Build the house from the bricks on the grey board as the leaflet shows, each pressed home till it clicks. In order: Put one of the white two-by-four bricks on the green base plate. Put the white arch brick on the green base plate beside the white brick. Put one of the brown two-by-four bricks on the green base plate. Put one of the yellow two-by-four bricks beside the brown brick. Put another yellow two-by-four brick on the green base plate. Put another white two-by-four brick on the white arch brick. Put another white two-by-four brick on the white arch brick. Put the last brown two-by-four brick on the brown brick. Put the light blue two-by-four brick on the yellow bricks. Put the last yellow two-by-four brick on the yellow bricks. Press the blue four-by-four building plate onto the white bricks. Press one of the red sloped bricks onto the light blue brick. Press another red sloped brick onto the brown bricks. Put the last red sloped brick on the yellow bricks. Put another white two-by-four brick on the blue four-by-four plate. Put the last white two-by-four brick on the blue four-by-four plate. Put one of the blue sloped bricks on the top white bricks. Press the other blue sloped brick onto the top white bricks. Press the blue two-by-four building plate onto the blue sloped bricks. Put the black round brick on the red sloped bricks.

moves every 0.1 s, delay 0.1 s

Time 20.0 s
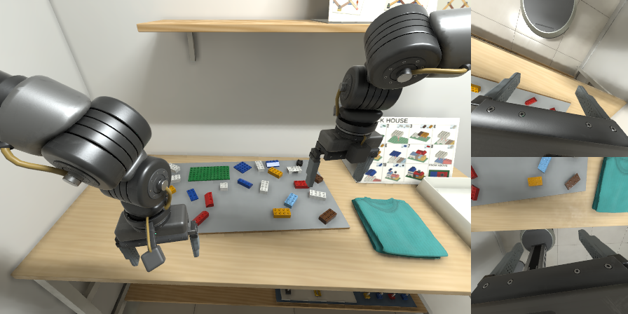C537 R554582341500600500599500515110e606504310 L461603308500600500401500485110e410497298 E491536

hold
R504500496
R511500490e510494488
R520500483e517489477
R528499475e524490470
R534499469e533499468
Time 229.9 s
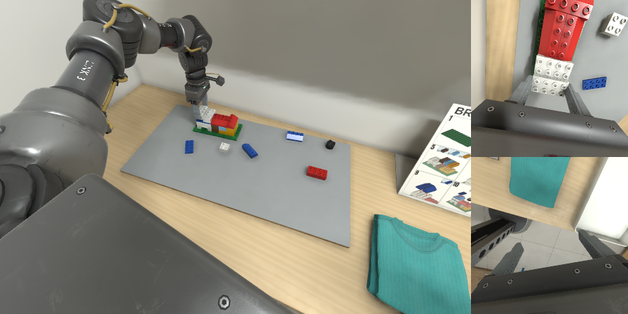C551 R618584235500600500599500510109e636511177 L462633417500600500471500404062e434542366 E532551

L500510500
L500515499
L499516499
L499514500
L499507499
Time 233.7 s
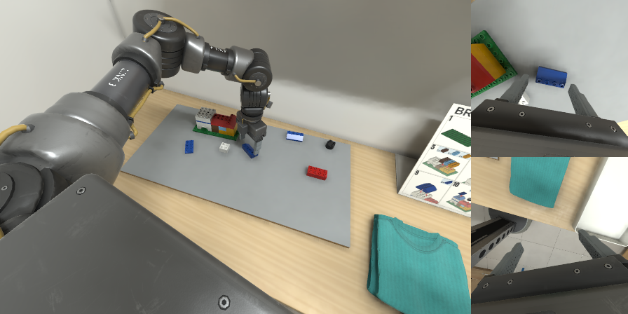C551 R618584235500600500599500510109e636511177 L509641380499600500554500416079e456547366 E532551

L501503499
L502507498
L502512498
L501514500
L500513500
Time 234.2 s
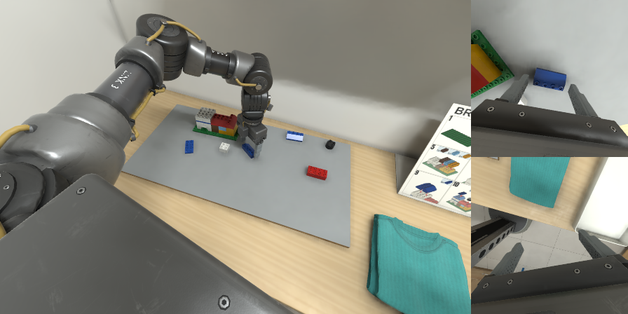C551 R618584235500600500599500510109e636511177 L509645380499600500554500416079e457549366 E532551

L500509500
hold
hold
hold
L500500500500500499460
L500500500500500499460
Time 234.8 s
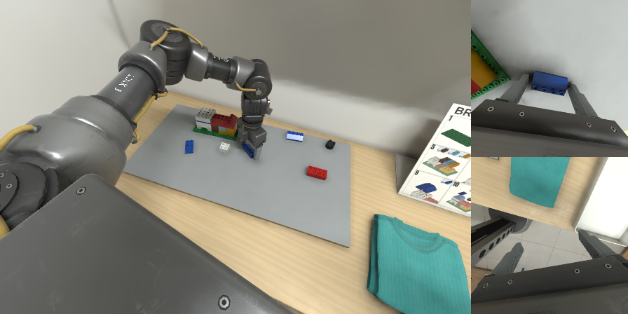C551 R618584235500600500599500510109e636511177 L509647380499600500554500416079e457551366 E532551

L499500500500500500460
L500500500500500500460
L500500500500500500490
L500500500500500500490
L500500500500500500490
hold
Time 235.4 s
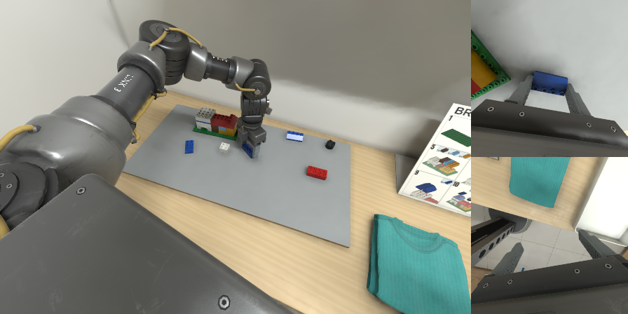C551 R618584235500600500599500510109e636511177 L509647380500600500554500416062e457551366 E532551

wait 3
L500496500500498500500
L500491500500495500500
L499485500500489500500
L498481501500484500500
L496478503500481500500e494485500
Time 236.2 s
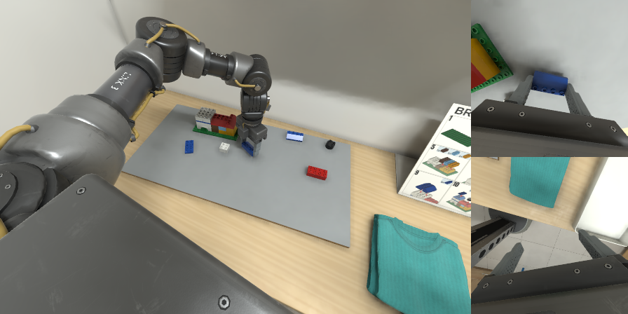C551 R618584235500600500599500510109e636511177 L509642380500600500565500424062e455549366 E532551

L494478505500480501500e494479500
L491479507500479501500e492483500
L488481509500479500500e490487500
L486485512500480500500e487488500
L484487513500480500500e489485499
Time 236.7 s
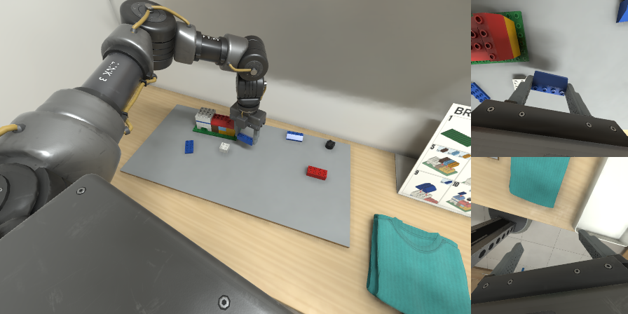C551 R618584235500600500599500510109e636511177 L504633384500600500587500451062e451541366 E532551

L483488514500480500500
L482490514500480500500
L482493514500480500500
L481495514500480501500
L481496515500480501500
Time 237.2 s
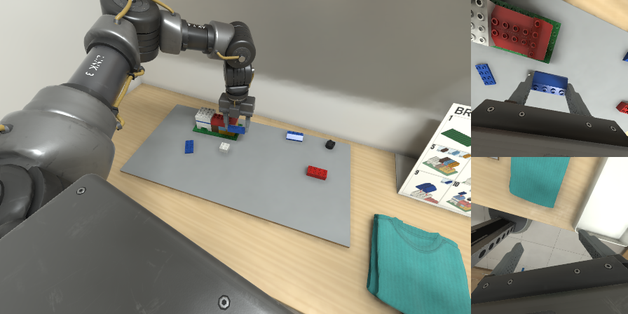C551 R618584235500600500599500510109e636511177 L496628391500600500599500484062e444538366 E532551

L481497515500479500500
L481497515500479500500e489495499
L481498515500480500500e491494499
L481497515501480500500e491495499
L481498515501480500500
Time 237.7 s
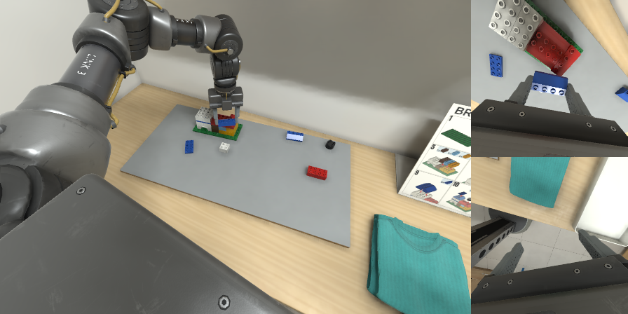C551 R618584235500600500599500510109e636511177 L486627399500600500598500520062e439537366 E532551

L481498516500480500500
L481498516500480500500
L481498515500480500500
L481497515500480501500
L480497515500479500500
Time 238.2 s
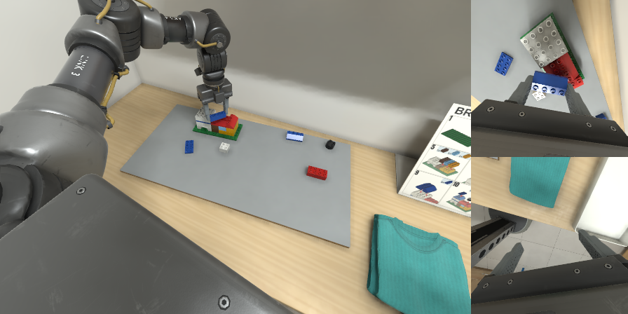C551 R618584235500600500599500510109e636511177 L477626406500600500585500552062e435538366 E532551

L481497515501479500500
L481498515501479500500
L482498515500480500500
L482500514500480500500e501498500
L484502512500480501500e503497500
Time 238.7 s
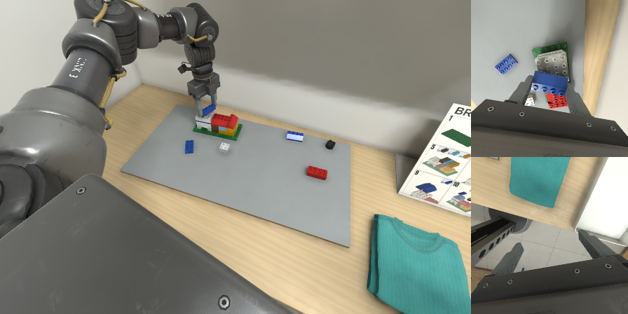C551 R618584235500600500599500510109e636511177 L467625414500600500561500579062e433539366 E532551

L488503510501480501500
L492504507501480500500
L495505504501482500500
L498505502500485500500
L499504500500490500500
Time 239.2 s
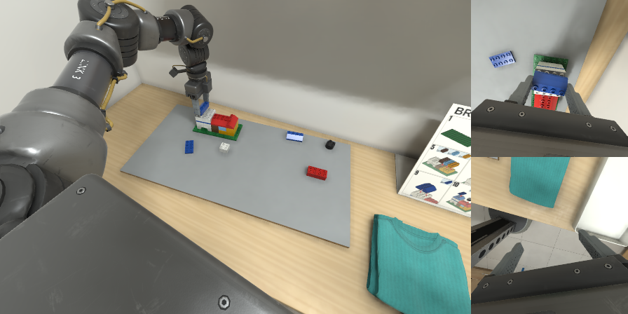C551 R618584235500600500599500510109e636511177 L463627417499600501533500594062e434541366 E532551

hold
L500501499500499500500
hold
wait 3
L499501500
L499502501
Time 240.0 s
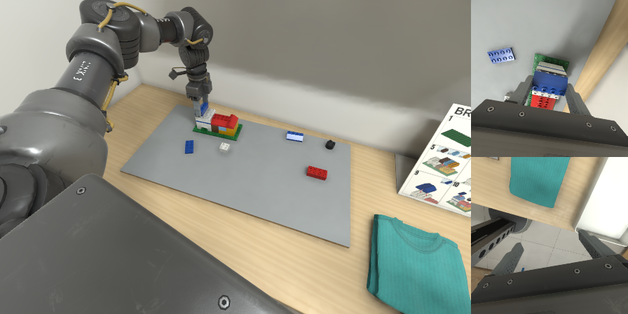C551 R618584235500600500599500510109e636511177 L463628417499600500529500596062e433542366 E532551

L499503501
L500505500
L500511500
L500515500
L500516500
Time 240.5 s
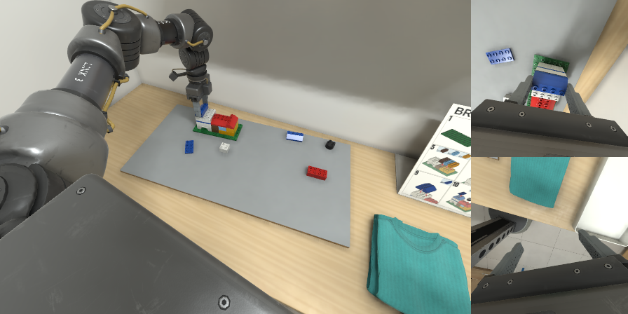C551 R618584236500600500599500510109e636511178 L463629418499600501529499596062e434543367 E532551

hold
L500508500
L499503500
L499502500
hold
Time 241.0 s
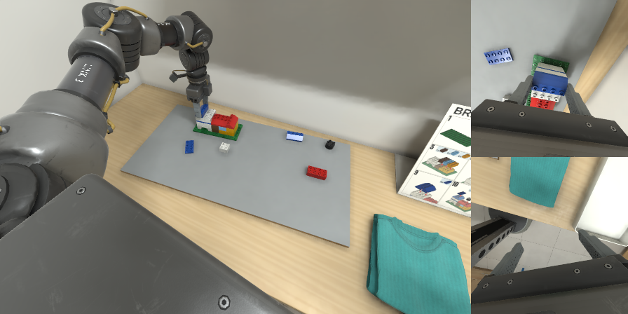C551 R618584235500600500599500510109e636511177 L463630417500600501529499596062e433543367 E532551

L500502500499500500500
hold
hold
L500502500499500500512
hold
hold
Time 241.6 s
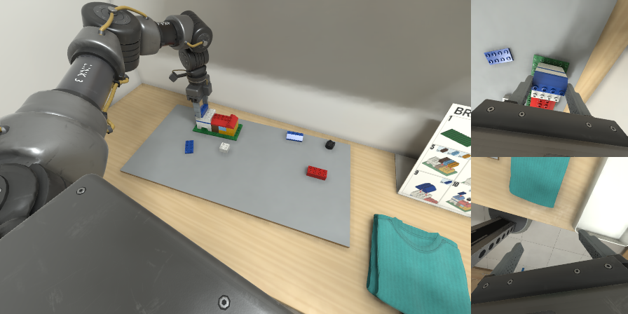C551 R618584235500600500599500510109e636511177 L463630417500600501529499596065e433543367 E532551

hold
hold
hold
L500497499
L500492500
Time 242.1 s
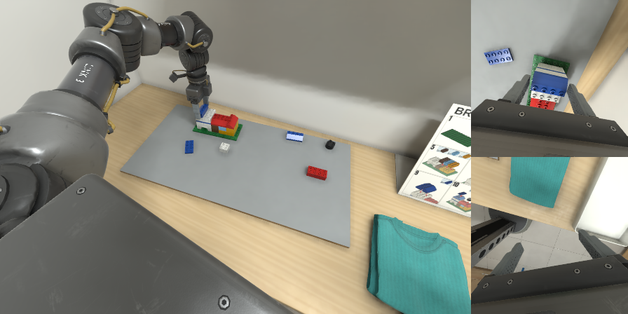C551 R618584235500600500599500510109e636511177 L463630417499600500529500596074e434543366 E532551

L501486500500502500500
L504481498500507500500
L510482495500512500505
L518486492500516500500
L523492489499518500500
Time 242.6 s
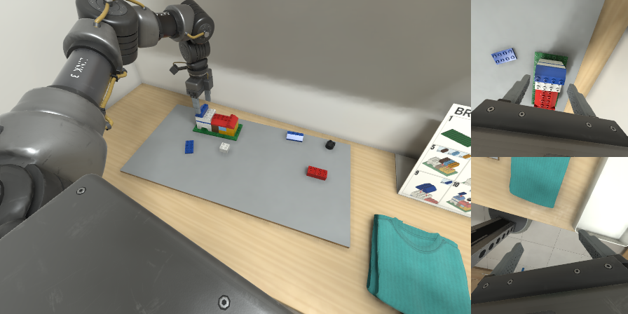C551 R618584235500600500599500510109e636511177 L467623416500600501542500591079e435538366 E532551

L526495488499519500500
L526496488500519500500
L526497488500519500500
L527497488500519500500e515491499
L527497488500519500500
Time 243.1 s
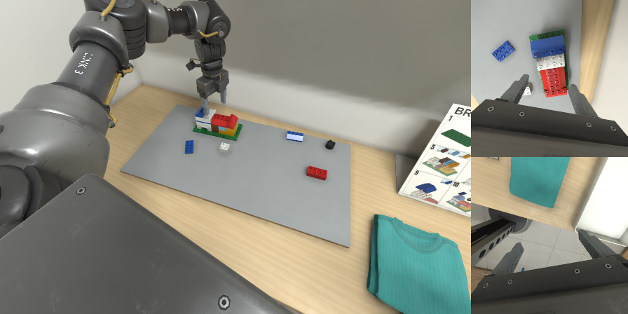C551 R618584235500600500599500510109e636511177 L480621410499600500569500572079e441535366 E532551

L527497488500519500500
L526497488499519500500
L527497489499520500500
L527497488500520499500
L527497488500519499500
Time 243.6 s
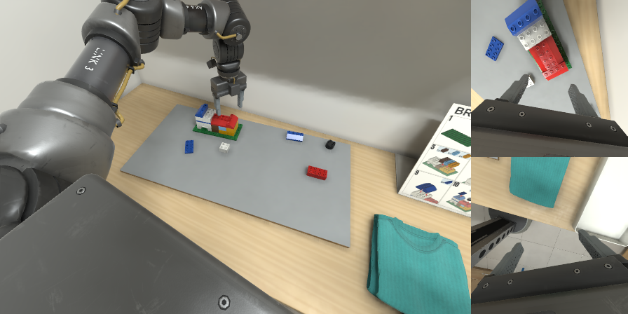C551 R618584235500600500599500510109e636511177 L493619404499600500589501545079e449532365 E532551

L527497488500519500500
L527497488500519500500
L527498488500519500500
L525500489500518500500
L521503491500516500500
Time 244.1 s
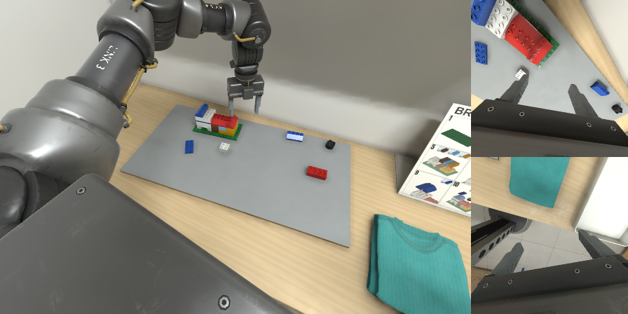C551 R618584235500600500599500510109e636511177 L506618398499600500599501514079e459531364 E532551

L514505494499512500500
L507507496
L502506499500502499500
L500504500
hold
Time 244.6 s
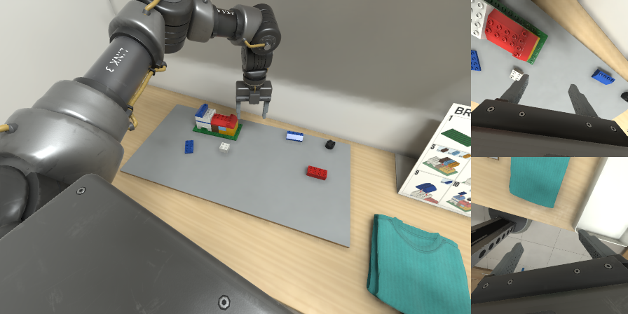C551 R618584235500600500599500510109e636511177 L510621396500600500600500502079e462532363 E532551

L500500500500500500500
hold
B500500499
B500500490
B500500473
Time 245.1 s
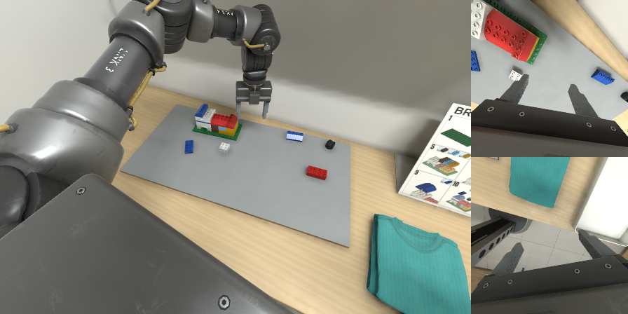C551 R618584235500600500599500510109e636511177 L510621396500600500600500502079e462532363 E532551

L501500499 B500500455
R502501497 L503499498 B500500444
B500500442
L501499499 B500500445
B500500457
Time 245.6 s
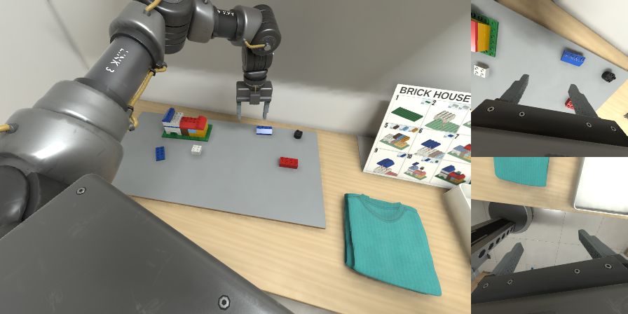C551 R618584235500600500599500510109e635511177 L511620396500600500600500502079e462532364 E532551

B500500474
R498499502 L497501501
L497501501
R499499502
hold
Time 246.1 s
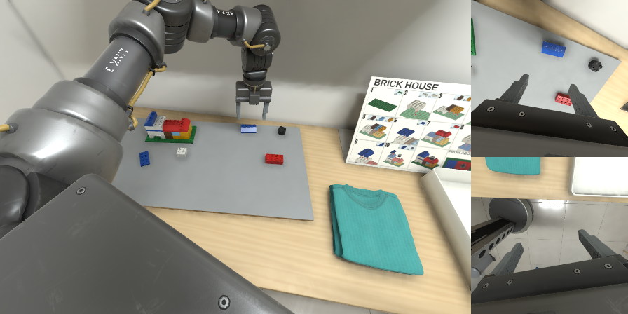C551 R618584235500600500599500510109e636511177 L510621396500600500600500502079e462532363 E532551

hold
hold
hold
hold
L500506506
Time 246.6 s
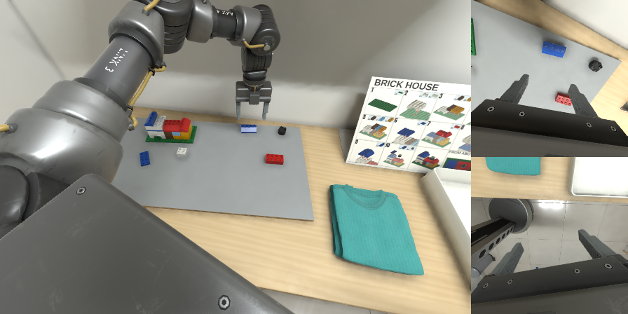C551 R618584235500600500599500510109e636511177 L510621396500600500600500502079e462532364 E532551

L500513513
L500524520
L501531524
L500534524
L500531522
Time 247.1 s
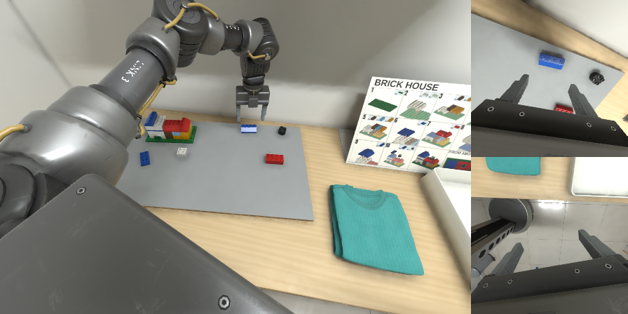C551 R618584235500600500599500510109e636511177 L510632405500600499600500502079e470542363 E532551

L500525516
L500518509e513522496
L500512504
L499509502
L500505502
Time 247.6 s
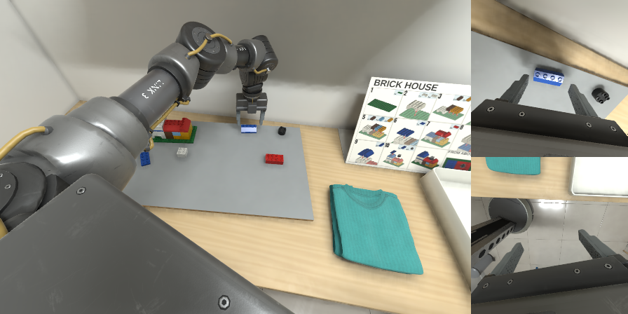C551 R618584236500600500599500510109e636511178 L511641411500600502600500503079e475551362 E532551

hold
hold
hold
L497505499496502500500
L495509500496503501500
L495514499
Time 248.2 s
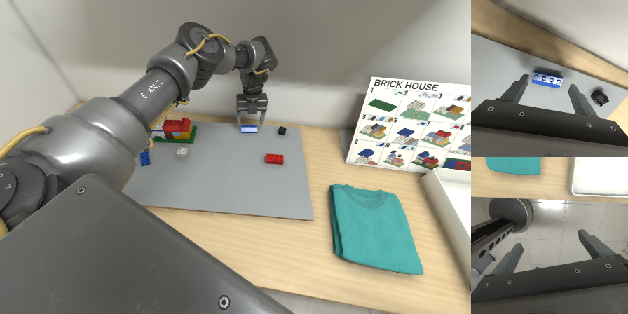C551 R618584236500600500599500510109e636511178 L511641412501600504600499502079e474552363 E532551

L496518499495502501500
L497518498
L497514498
L496510497493501500460
L496506497493501500460
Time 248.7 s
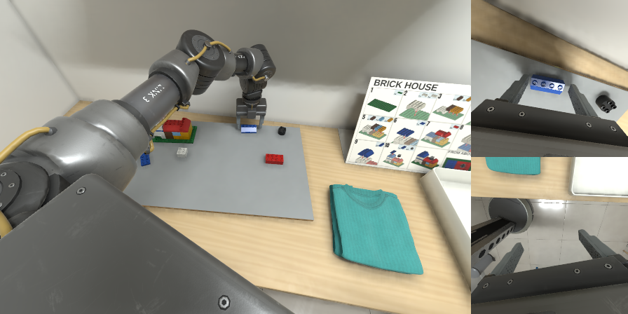C551 R618584236500600500599500510109e636511178 L511647412500600506600500501079e475555363 E532551

L496505497493501500460
L496505497
L496505496493501501500
hold
L496504496493501501460
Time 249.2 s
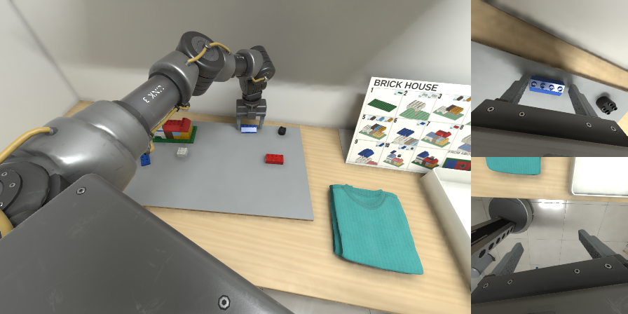C551 R618584236500600500599500510109e636511178 L511647412501600506600499501070e475555363 E532551

L496503497493501501460
L496503497493501501490
L496504497493501501490
L496504497493501501490
hold
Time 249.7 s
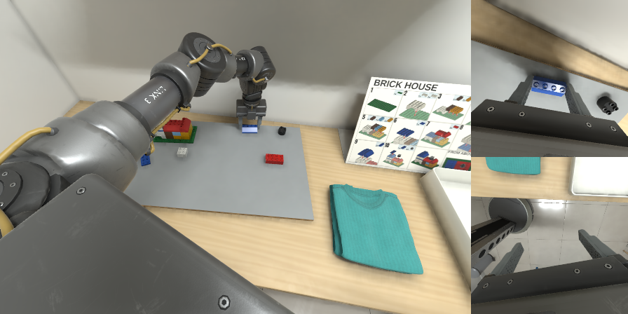C551 R618584236500600500599500510109e636511178 L511647412500600506600499501062e475556363 E532551

hold
L496503497493501501500
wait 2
L494494496493496501500
L490485496493491500500
L480478498496484499500
L467474498498480499500
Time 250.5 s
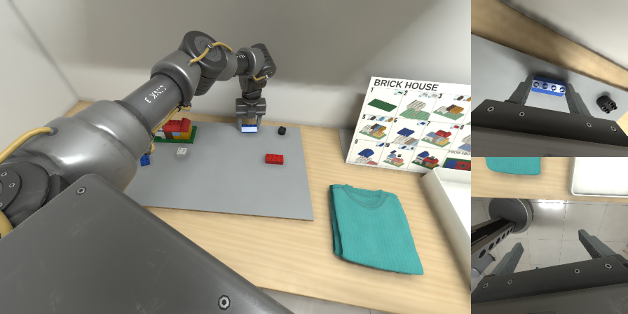C551 R618584235500600500599500510109e636511177 L508644411500600501600500509062e471552363 E532551

L456477496499479499500
L450482496499480499500
L448486496499480500500
L448487496499480500500
L447488496499479500500
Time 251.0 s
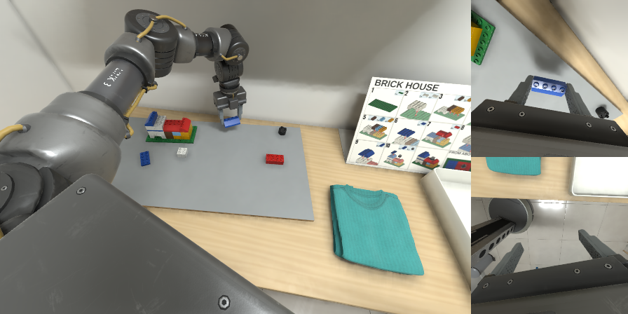C551 R618584235500600500599500510109e636511177 L486634409501600500590499543062e443545367 E532551

L446488496500479499500e448489495
L446487496500479499500e450486492
L447487495499479500500e453489490
L447488495499479500500e454495488
L448488496499480500500e459493487
